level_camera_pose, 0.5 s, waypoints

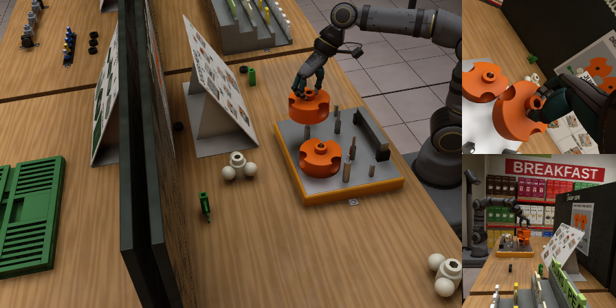R 153 744 1046, 0 100 0, -90 0 -43, 26, tips 13 20 104, 18 57 105, 3 59 105. Base. Camera 949, -5 67 74, 100 8 0
R538686511500600500410500457026t500500500i500500500m500500500 B500500500

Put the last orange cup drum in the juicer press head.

R538691511500600500410500457012t502518495i499488496m501495498
